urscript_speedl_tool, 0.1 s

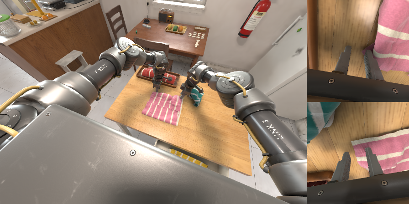R 222 646 473, -17 98 6, -29 0 -96, 31. L 37 657 542, 0 100 0, -37 0 -93, 28. Base. Camera 1520, 0 84 54, 100 0 0

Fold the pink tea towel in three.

speedl(in_tool([0.008, -0.005, 0.009, 0.00, 0.00, 0.00]), a=5) # right
rq_move(183) # right
speedl(in_tool([-0.007, 0.019, 0.004, 0.00, 0.00, 0.00]), a=5) # left
rq_move(191) # left
set_base([0.000, 0.000, 0.00])
